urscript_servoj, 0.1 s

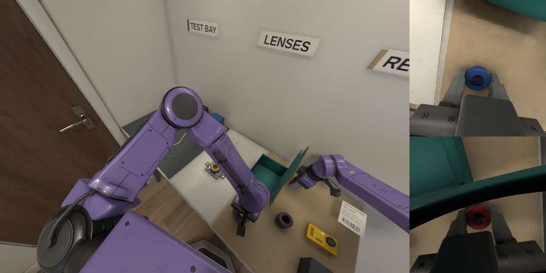R joints 87 47 73 85 74 74 127, 568 -233 20, 6 15 -99, 93 -37 0, 43. L joints 115 -4 50 111 -62 -52 102, 326 -35 18, 0 0 -100, -20 -98 0, 43. Torso joints 793. Base. Camera 122 34 657, 62 30 -73, 43 -90 0
servoj([1.5147, 0.8149, 1.2789, 1.4756, 1.2963, 1.2854, 2.2250]) # right
rq_move(139) # right
servoj([2.0083, -0.0664, 0.8709, 1.9446, -1.0816, -0.8989, 1.7757]) # left
rq_move(139) # left
set_torso([0.793])
set_base([0.000, 0.000, 0.0000])

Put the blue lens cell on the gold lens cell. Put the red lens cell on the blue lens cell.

servoj([1.5150, 0.8152, 1.2788, 1.4768, 1.2959, 1.2854, 2.2260]) # right
rq_move(173) # right
servoj([2.0538, -0.0327, 0.9015, 1.9724, -1.0287, -0.9317, 1.7569]) # left
rq_move(174) # left
set_base([0.000, 0.000, 0.0002])
